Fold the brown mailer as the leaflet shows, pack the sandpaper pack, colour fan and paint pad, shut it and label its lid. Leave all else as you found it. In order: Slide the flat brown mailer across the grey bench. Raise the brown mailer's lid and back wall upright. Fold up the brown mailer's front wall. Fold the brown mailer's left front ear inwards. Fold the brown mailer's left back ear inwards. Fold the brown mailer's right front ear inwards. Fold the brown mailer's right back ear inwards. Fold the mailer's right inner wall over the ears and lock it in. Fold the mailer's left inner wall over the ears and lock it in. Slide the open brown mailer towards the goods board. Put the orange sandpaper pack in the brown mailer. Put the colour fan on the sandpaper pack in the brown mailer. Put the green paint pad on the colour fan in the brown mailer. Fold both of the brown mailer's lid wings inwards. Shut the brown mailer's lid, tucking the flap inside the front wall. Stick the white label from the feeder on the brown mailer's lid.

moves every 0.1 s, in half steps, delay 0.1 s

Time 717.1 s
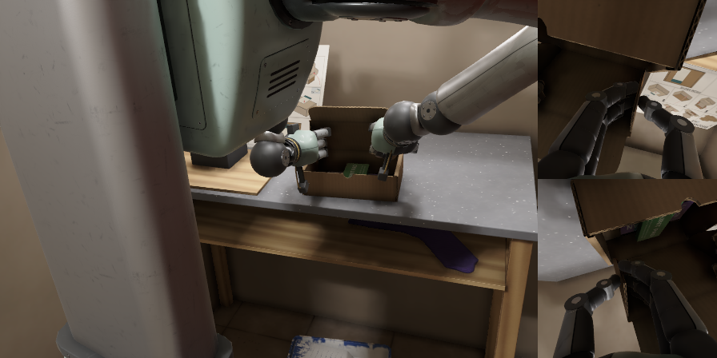C527 R560618516505556583406475523000t500482643i523497645m500498645r477512644e604531414 L523617529547526584412519544000t500523644i523507644m500506644r477488645e465531522

R501504497499502494500t500499500i500501500m500499500e498510497 L500498500502504503500
R502504496498504492500m500501500r500501500e498518492 L500500500502504503500
R506504494497506490500i500501500m500501500 L500500500500504504500
R506500494497506490500t500499500i500502500m500501500r500502500 L500500500500506504500i500503498
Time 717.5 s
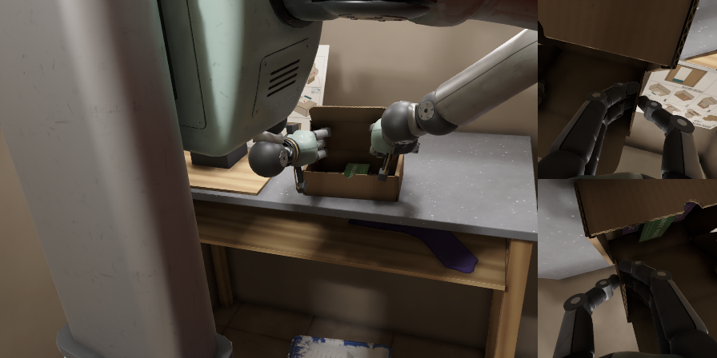C527 R561619516509556582406478525000t500481644i523498645m500499646r477512644e603533413 L523617529549526583413517545000t500523644i523507643m500506644r477487645e466530522

R503496493497508490500i500502500m500502500r500503500 L497500499500506504500r500501500
R496488477496508489500t500495500i500507501m500506500r500506501 L499500498502504503500r500504498
R482478462494510490500t500489500i500514501m500514500r500511501 L497502499502504503500
R465470458491510501500t500483501i500519501m500519501r500515502 Li500502499r500503499
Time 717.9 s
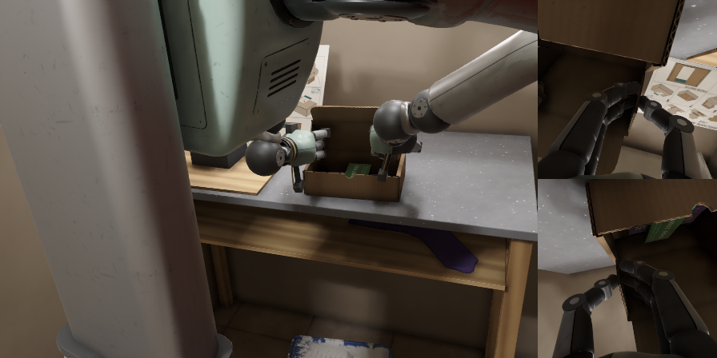C527 R562618514517558580406486530005t500478644i523500645m500501646r477515644e603533414 L523618529551527582414515549000t500522643i523508643m500506644r477488645e468528522

R451464464487512513500t500482500i500522501m500517501r500513502e504512484
R446462476485512521500t500485500i500518501m500517501e497526488 L500500500
R448462487483510526500t500497500r500503500e489534497
R449464489481510530500t500504500m500508500r500499500e482526517
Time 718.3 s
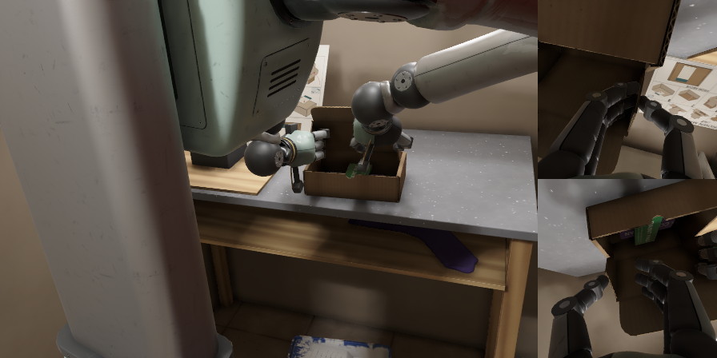C527 R553611506519566573410483539042t500461644i523522646m500520646r477529646e604535411 L523618529551527581414513550000t500522643i523508643m500506644r477491644e468528522

R451460488480510528500t500507501e475512540
R457450491475512524500t500506500e477476570
R465440493470512520500t500505500e473432588
R478440502471518517500t500504500e472408586
